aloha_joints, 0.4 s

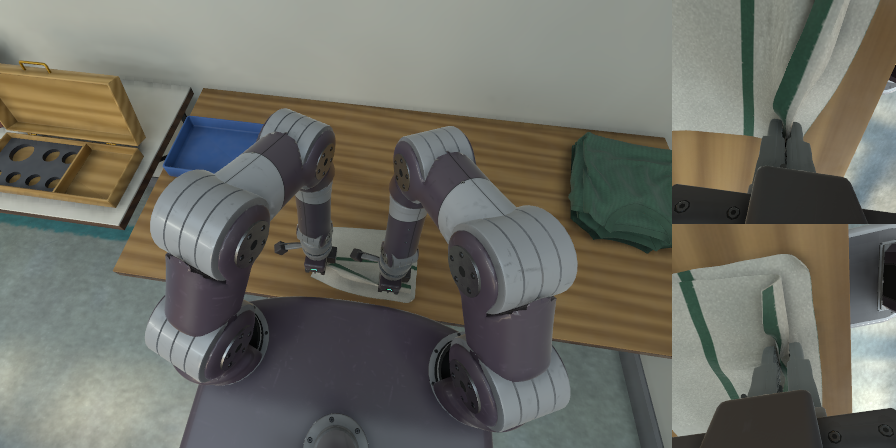R joints -25 40 52 97 0 -9 115, 290 -84 29, 0 0 -100, -100 2 0, 12. L joints -20 35 58 91 2 -4 -73, 313 97 36, 1 0 -100, -100 2 -1, 6. Torso joints 821. Base. Head 8 62. Camera 6 9 878, 46 7 -88, 14 -99 0
[-0.352, 0.608, 1.013, 1.583, 0.034, -0.074, -1.270, 0.06, -0.431, 0.703, 0.900, 1.697, 0.002, -0.157, 2.015, 0.13, 0.821, 0.000, 0.000, 0.000, 0.141, 1.082]

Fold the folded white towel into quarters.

[-0.357, 0.609, 1.024, 1.586, 0.026, -0.088, -1.256, 0.17, -0.432, 0.712, 0.904, 1.691, 0.000, -0.164, 2.019, 0.29, 0.821, 0.000, 0.000, 0.000, 0.141, 1.082]
